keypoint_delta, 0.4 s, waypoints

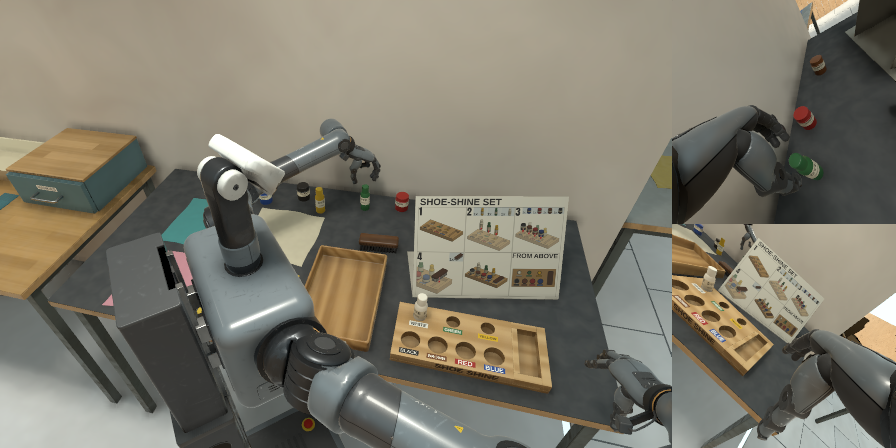R 509 818 408, 1 98 17, 7 -17 98, 96, tips 17 -13 122, 29 106 123, 6 107 125, -18 107 121. L 71 854 1219, 0 100 -1, -94 0 -35, 52, tips 17 -13 123, 27 -81 124, 6 -81 125, -13 -40 67. Base. Camera 994, -2 66 75, 100 3 0

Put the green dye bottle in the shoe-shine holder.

Rt500500500 L503535502505501503495501499t500497500i500502500m500502500r500500500
